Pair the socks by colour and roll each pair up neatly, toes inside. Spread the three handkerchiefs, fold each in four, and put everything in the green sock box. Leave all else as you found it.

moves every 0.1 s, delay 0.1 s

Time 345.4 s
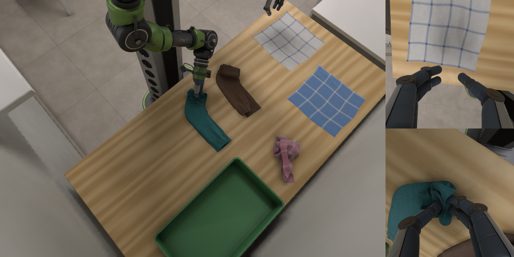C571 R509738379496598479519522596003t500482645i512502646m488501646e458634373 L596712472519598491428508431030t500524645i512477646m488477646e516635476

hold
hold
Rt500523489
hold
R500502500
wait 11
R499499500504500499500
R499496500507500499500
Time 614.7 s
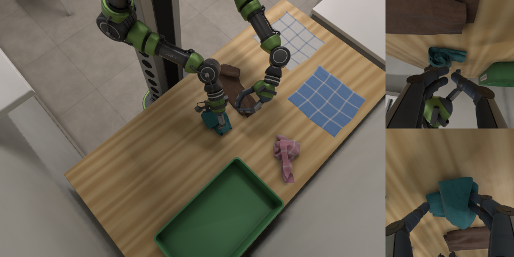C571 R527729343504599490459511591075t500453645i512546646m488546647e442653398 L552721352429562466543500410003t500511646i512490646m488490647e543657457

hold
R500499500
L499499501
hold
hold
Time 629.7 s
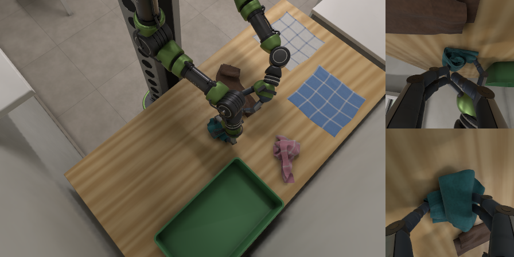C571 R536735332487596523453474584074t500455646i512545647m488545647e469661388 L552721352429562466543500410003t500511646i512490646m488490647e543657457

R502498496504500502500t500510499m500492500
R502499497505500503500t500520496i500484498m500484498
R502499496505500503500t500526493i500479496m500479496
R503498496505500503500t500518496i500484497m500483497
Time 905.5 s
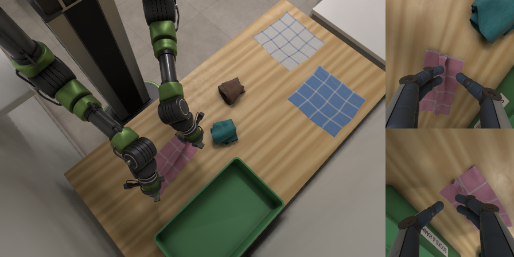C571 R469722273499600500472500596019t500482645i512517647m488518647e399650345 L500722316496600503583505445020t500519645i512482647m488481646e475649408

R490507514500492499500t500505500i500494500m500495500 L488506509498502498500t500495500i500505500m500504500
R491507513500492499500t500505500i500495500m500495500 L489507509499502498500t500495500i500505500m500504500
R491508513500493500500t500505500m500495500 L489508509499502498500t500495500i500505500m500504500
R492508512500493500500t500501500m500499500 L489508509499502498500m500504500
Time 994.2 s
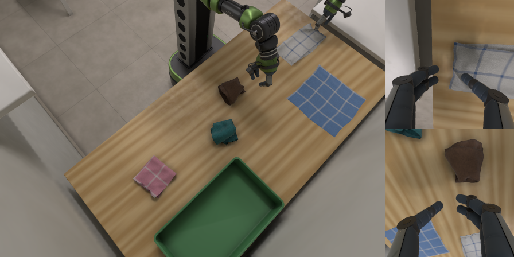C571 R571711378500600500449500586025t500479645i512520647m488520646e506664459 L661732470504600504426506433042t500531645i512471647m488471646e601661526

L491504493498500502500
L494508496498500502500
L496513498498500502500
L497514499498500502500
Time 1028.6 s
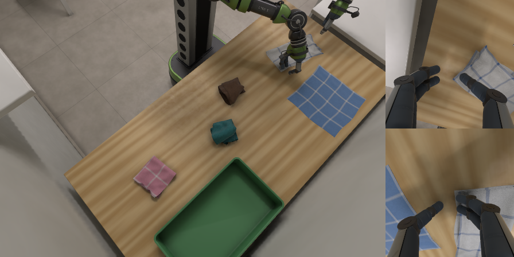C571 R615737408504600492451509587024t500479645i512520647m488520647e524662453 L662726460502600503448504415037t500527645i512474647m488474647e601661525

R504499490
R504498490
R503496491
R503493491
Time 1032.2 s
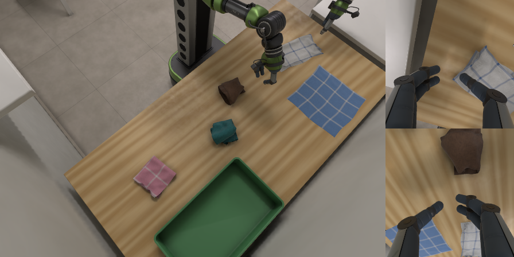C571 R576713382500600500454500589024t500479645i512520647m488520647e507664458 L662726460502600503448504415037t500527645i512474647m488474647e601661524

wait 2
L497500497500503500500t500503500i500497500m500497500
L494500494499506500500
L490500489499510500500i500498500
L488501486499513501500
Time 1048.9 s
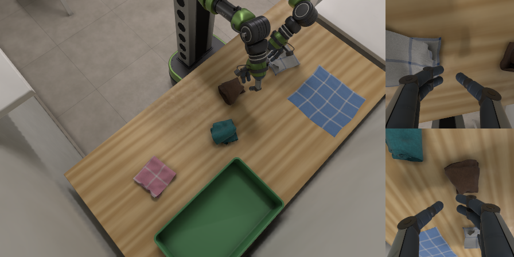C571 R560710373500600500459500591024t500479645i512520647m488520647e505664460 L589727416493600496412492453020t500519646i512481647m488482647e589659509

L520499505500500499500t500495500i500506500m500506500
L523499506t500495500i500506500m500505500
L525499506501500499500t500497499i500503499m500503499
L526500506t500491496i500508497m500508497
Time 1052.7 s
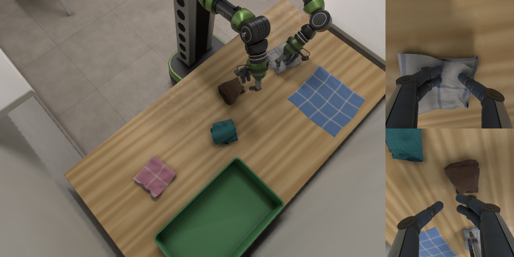C571 R560710373500600499459500591024t500479645i512520647m488520647e505664460 L611739418495600497412494453038t500529646i512473646m488474646e597655503

L496502500i500472497m500476498
L496501500501501499500i500483497m500484498
L496501500i500493499m500492499
L496500499i500502501m500497500
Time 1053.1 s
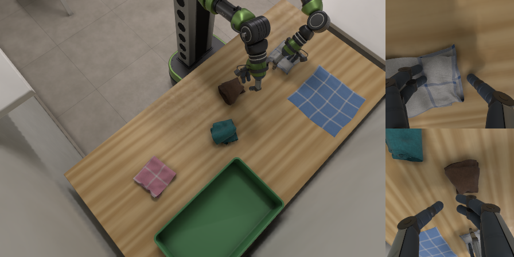C571 R560710373500600500459500591024t500479645i512520647m488520647e505664460 L609739417497600498412497453080t500542645i512441643m488448644e596655503

L496500499500500499500i500514503m500502501
L496501499i500518504m500505502
L496501499i500518503m500508502
L496501499i500516502m500508502
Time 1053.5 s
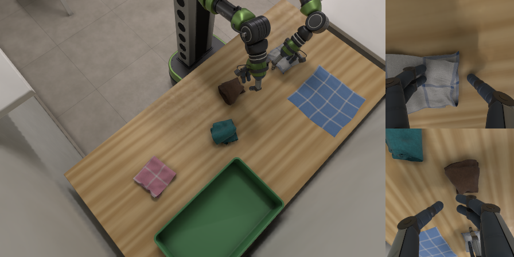C571 R560710373500600499459500591024t500479645i512520647m488520647e505664460 L608739417499600499412498453073t500542645i512452646m488451646e596655502

L496502499i500514501m500508501
L496502499i500512501m500506501
L495502499500500501500m500505500
L495501500m500504500
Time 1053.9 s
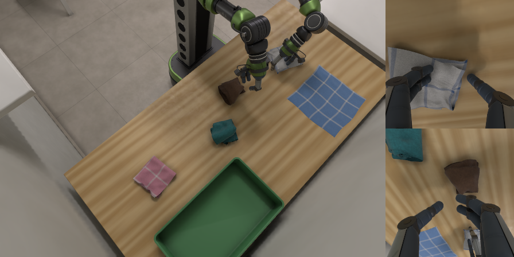C571 R560710373500600499459500591024t500479645i512520647m488520647e505664460 L607739416499600499412499453064t500542645i512463647m488458647e595655502

L495501500i500504500m500503500
L495501500500500501500i500502500
L495501499i500501500
L495501499i500499500
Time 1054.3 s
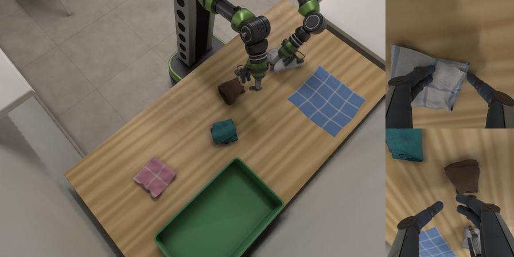C571 R560710373500600499459500591024t500479645i512520647m488520647e505664460 L606739415499600499412499453062t500542645i512465647m488460647e595655502

L496501499i500498500
L496501500500500500500i500497500m500500499
Lm500499500
Li500498500
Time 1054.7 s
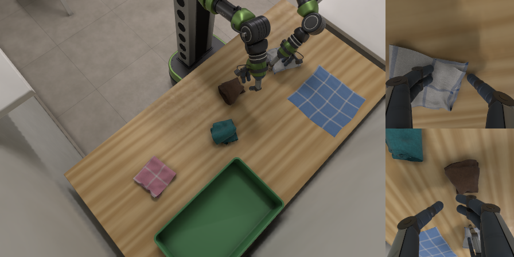C571 R560710373500600499459500591024t500479645i512520647m488520647e505664460 L605739415499600499412499453064t500542645i512461646m488460646e595655501

L499501501
Li500498501
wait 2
R502499503t500499500i500501500m500501500 L501492502t500493500i500507500m500507500
R505499505501500500500 L502483503500499501500t500488500i500512500m500512500
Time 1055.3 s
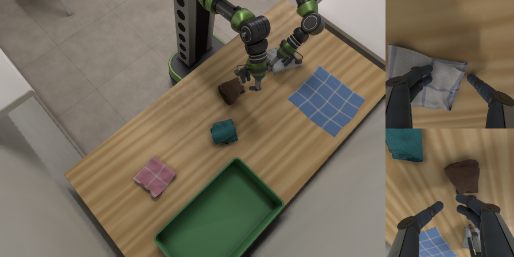C571 R560710373500600500459500591024t500479645i512520647m488520647e505664460 L604738415500600500412499453063t500541645i512461647m488460647e594655501

R509499509t500499500 L505475504500496500500t500488500i500512500m500512500
R512499513 L507472506500492500500t500488500i500512500m500512500
R516500516500499500500 L512473510500487500500t500498500i500502500m500502500
R518500518 L517475513500483500500t500489497i500509498m500508498
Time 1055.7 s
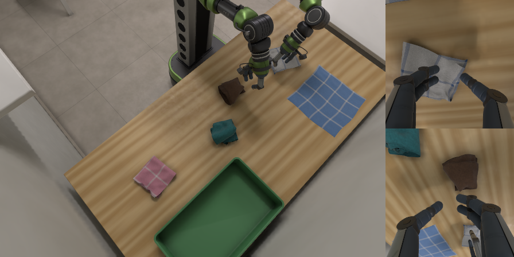C571 R564710376500600500459500591026t500478645i512521647m488521647e505664460 L607730416499600499416499446036t500527645i512474647m488473647e593657506

R521500519500498499500 L522478518500481500500t500495500i500505500m500505500
R522500520500498499500 L525480521500480500500
R523500520500498500500 L528482524501479500500t500498500i500502500m500502500
R524500521500498500500 L530484526501479500500t500488496i500510497m500510497
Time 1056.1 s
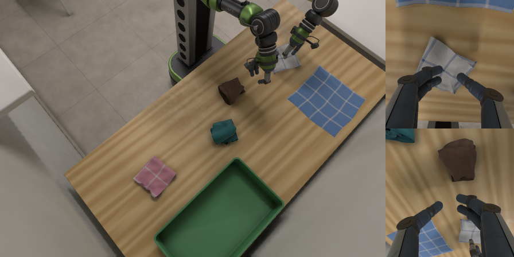C571 R571710383500600500457500590026t500478645i512521647m488521647e504664460 L615723422499600499430499428026t500522645i512479647m488478647e593660514

R525500521500498500500 L531487527500479500500t500500501i500501500m500501500
R525501522500498500500 L532489527500480500500i500498501
R525501522500498500500 L531491527500480500500t500506502
R525501522500498500500 L530491525501480500500
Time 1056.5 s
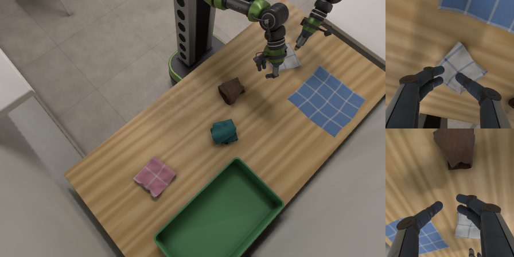C571 R579710389500600500455500589026t500478645i512521647m488521647e505664459 L625719430499600499447499415023t500520645i512481646m488480646e592661520

R525500522500498499500 L528493524501479499500
R525500522500497499500 L526494523501479499500
R525500523 L524496522500480499500
R525501523500497500500 L525495521500480500500
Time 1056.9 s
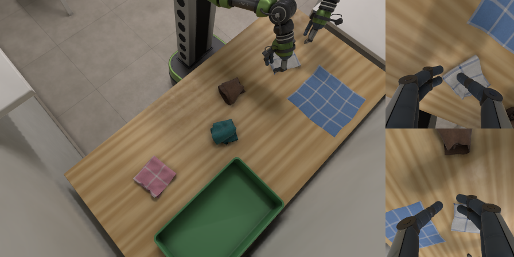C571 R588711396500600500452500588026t500478645i512521647m488521647e507664458 L634717438499600500470500405025t500522645i512480647m488479646e591662525

R526501524501497500500 L524496521500480500500
R526501524501497500500 L524496521500479500500
R527501524501497500500 L524497521500480499500
R527500524 L524497521501480499500
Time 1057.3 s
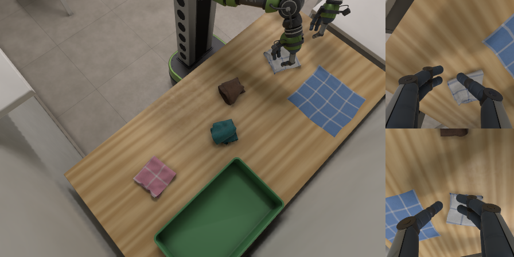C571 R597711404500600501449499586026t500478645i512521647m488521647e510664456 L643715445499600499493499400025t500522645i512480647m488479646e590663529

R527500525500497500500 L523497521501480500500
R527501526 L523496521500479500500
R528501526500497499500 L523497521500479500500
R528501526500497499500 L523497521500480499500
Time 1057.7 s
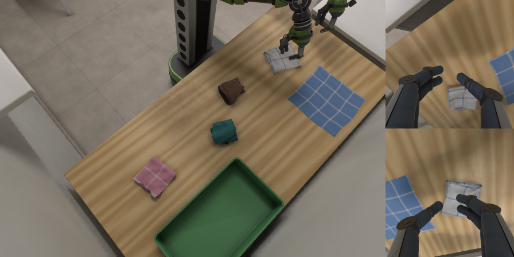C571 R608712413499600500447499584026t500478645i512521647m488521647e517663455 L652715453499600500521500402025t500522645i512480647m488479646e589663532

R529501526500497499500 L523498520501480499500
R528501526500497500500 L522498520501480499500
R527501525 L521499519501480500500
R525501524500498500500 L519499518500482500500
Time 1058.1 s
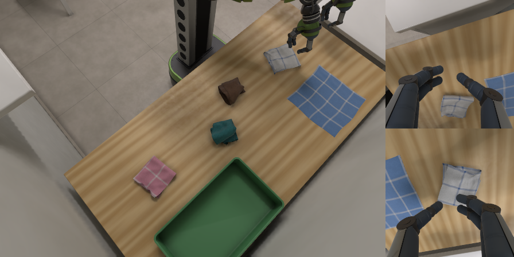C571 R617712421500600500444500583026t500478645i512521647m488521647e522662455 L659714459499600500540500409025t500522645i512480647m488479646e589663533

R521500520 L515499515500485500500
R516500516500498499500 L511499511500489499500
R509500509 L506499507500493499500
hold
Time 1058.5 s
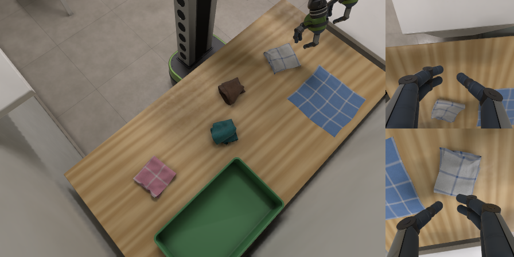C571 R624713427500600500442500582026t500478645i512521647m488521647e528661455 L665714463499600500556500417025t500522645i512480647m488479646e589663533

R500499501
hold
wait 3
R498500499
hold
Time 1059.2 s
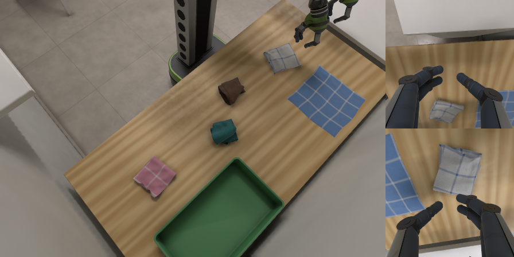C571 R625713428500600500442500581026t500478645i512521647m488521647e529661455 L665714464499600500557500418025t500522645i512480647m488479646e589663533

hold
hold
hold
B501497501
B506490502
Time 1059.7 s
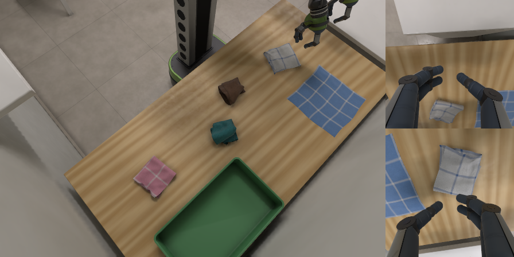C571 R625713427500600500442500581026t500478645i512521647m488521647e529661455 L665714464499600500557500418025t500522645i512480647m488479646e588663533

B513478505
R498500497501500500500 B519466507
L498500495501500500500 B524456510
B529449511
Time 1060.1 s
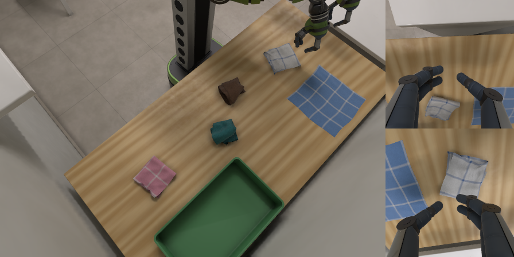C571 R623713416500600500440500580026t500478645i512521647m488521647e526661441 L663714453499600499559500419025t500522645i512480647m488479646e585663520

B532444512
B533443512
B532444513
B530447512
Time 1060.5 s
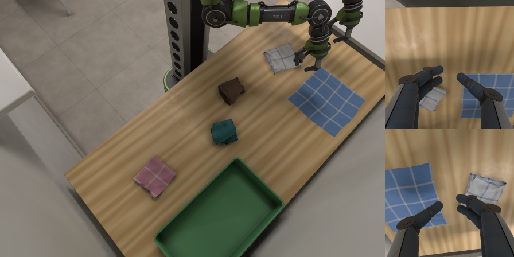C571 R620713394500600501438499578026t500478645i512521647m488521647e524661421 L659714433499600500561500421025t500522645i512480647m488479646e580663502

B527453511
B522461508
B517471506
B510482504
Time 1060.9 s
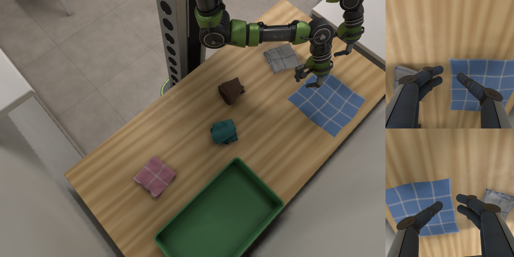C571 R618713376500600501436499576026t500478645i512521647m488521647e521661399 L656714416499600500563501423025t500522645i512480647m488479646e575663481

hold
hold
hold
hold
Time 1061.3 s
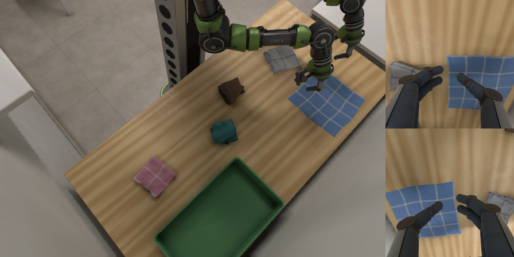C571 R618713375500600500435500576026t500478645i512521647m488521647e521661394 L656714415499600500564500423025t500522645i512480647m488479646e574663477

hold
hold
L499499498
R499499501
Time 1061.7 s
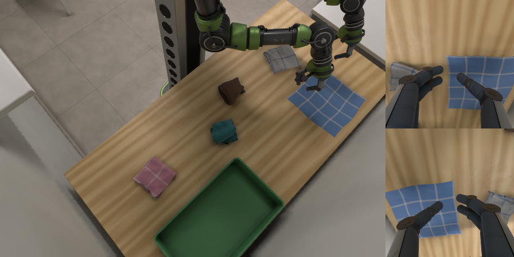C571 R618713374500600501435499576026t500478645i512521647m488521647e521661394 L656714414499600500564500423025t500522645i512480647m488479646e574663476

hold
hold
hold
hold
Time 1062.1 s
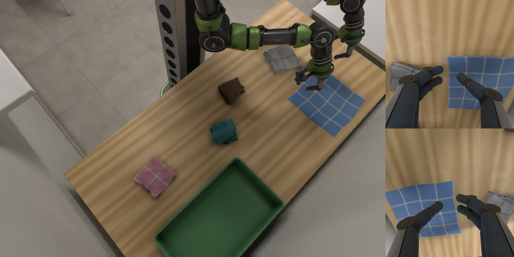C571 R618713374500600501435500576026t500478645i512521647m488521647e521661394 L656714414499600500564500423025t500522645i512480647m488479646e574663476

hold
R499503500e501503500 L499503500e501503500
R499510500e501510500 L499510500e501511500
R499519501e501519500 L499519501e501519500
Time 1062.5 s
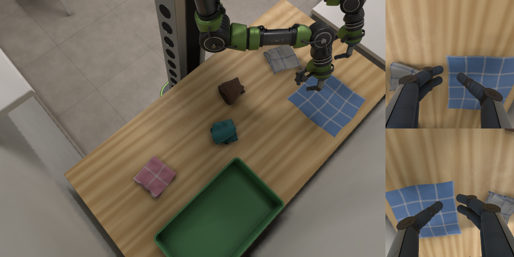C571 R619714374500600501435500576026t500478645i512521647m488521647e521662394 L656715414499600500564500423025t500522645i512480647m488479646e574664476

R499525500e500525500 L499525500e501525500
R499526500e501527500 L499526500e501527500
R499521500e501524500 L499521500e501524500
R499513500e501515500 L499512500e501515500
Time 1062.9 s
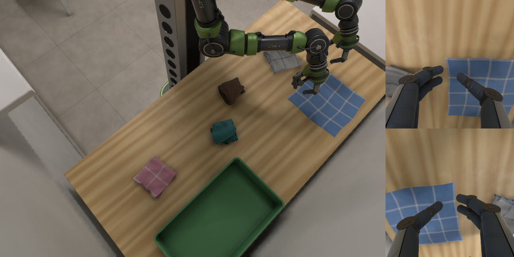C571 R619723374500600501435499576026t500478645i512521647m488521647e521671394 L656724414499600500564500423025t500522645i512480647m488479646e574673476

hold
hold
hold
R498503500t500498500i500502500m500502500 L499502500t500502500i500498500m500498500
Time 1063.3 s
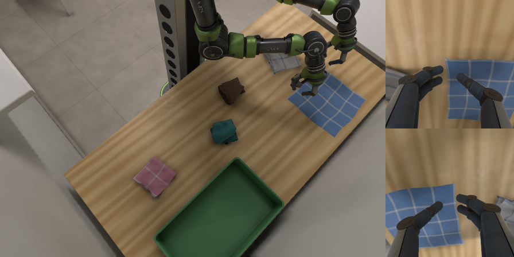C571 R619724374500600501435500576026t500478645i512521647m488521647e521672394 L656725414499600500564500423025t500522645i512480647m488479646e574675476

R497506500 L499505499
R495512500m500501500 L498510497500499499500
R495516500499500499500 L498514497500498499500
R495519500 L497517497499498499500
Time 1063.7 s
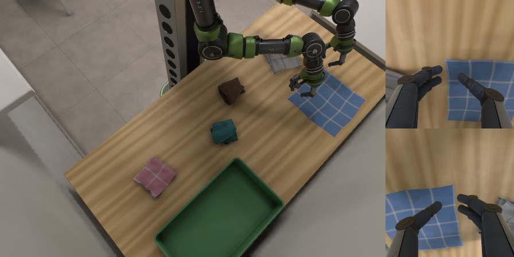C571 R618728374500600500435500576029t500476645i512522647m488522647e520672394 L656728413500600500564500424029t500524645i512478647m488478646e574675476

R496520500 L498518498499498499500
R497521500 L499519499
R498521500499500500500 L499519499
R499517500 L500517500
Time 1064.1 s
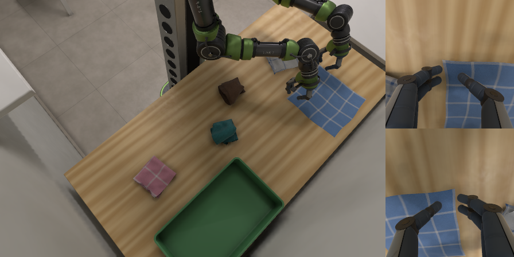C571 R617734374501600500435501576029t500476645i512523647m488522647e519673394 L656734413500600499566499425029t500524645i512478647m488477646e573675477

R500512500 L499513500
R499507500
L499502500
L499500500
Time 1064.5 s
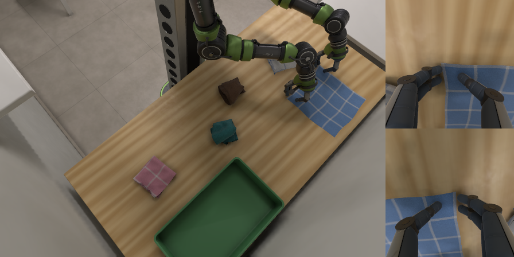C571 R617738374501600499435501576029t500476645i512523647m488522647e519672394 L656738413501600499566499425029t500524645i512478647m488477646e574675476

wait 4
L499499500
hold
hold
R499500500 L499500500
R499502500 L499502500
R499503500 L499503500
R499504500 L499504500
